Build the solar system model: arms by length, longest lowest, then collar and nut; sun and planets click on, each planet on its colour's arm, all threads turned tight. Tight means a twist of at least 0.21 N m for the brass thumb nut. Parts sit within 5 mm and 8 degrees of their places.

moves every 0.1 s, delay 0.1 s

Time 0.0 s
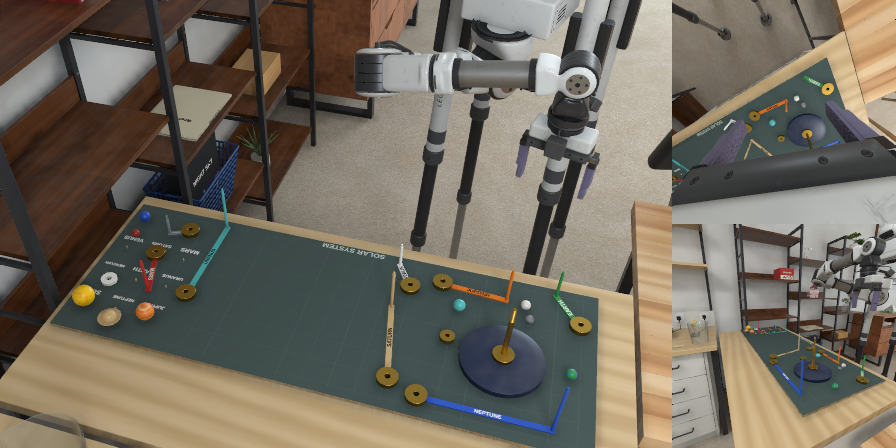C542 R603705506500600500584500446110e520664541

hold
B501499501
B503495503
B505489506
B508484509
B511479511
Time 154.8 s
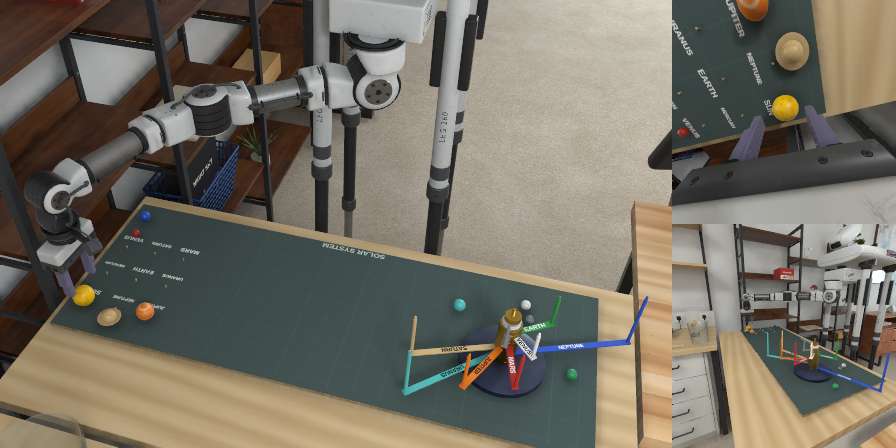C542 R372757488500600501468501405057e434695555

hold
hold
hold
hold
R500506499
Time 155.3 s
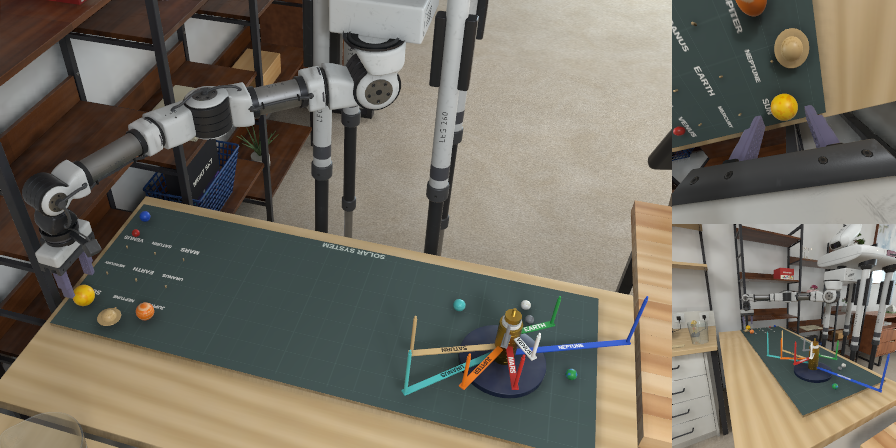C542 R372757488500600501469501405057e434695554

R500512499500500501500
R500517500
R499517501
R500517500
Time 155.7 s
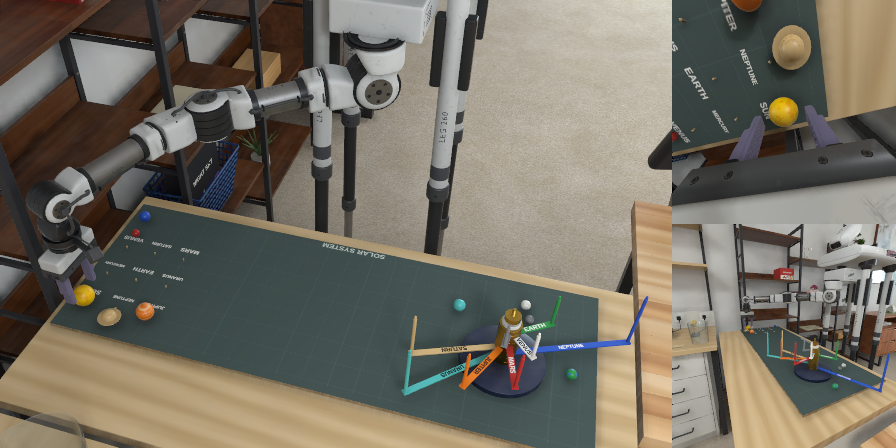C542 R372762488499600501469501405057e434697554

R500515499
R500510500
R500506501
R500503500
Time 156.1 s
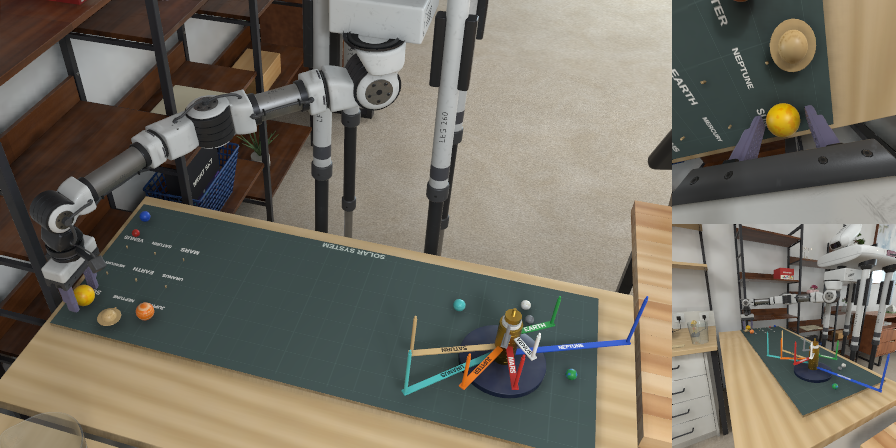C542 R372768488499600501469501405057e435700553

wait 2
R500500500500500500460
R500500500500500500460
R500500500500500500460
hold
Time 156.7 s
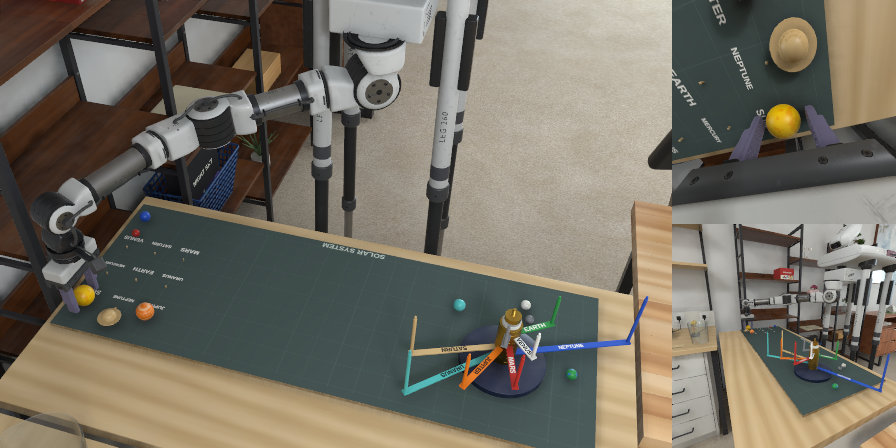C542 R372768488499600501469501405057e435700552

R500500500500500500460
R500500500500500500490
R500500500500500500490
R500500500500500500490
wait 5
R500497500
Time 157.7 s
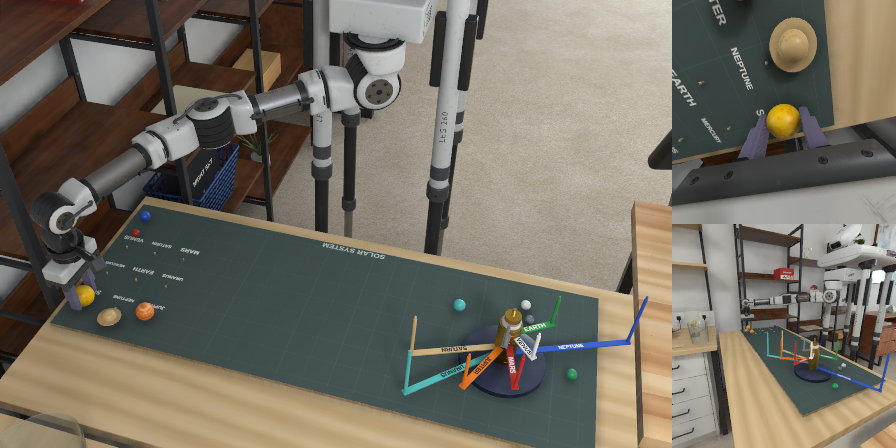C542 R372768488499600501469501405041e435700553

R500494500
R503487500500499500500
R508482499500498500500
R521478496500495500500
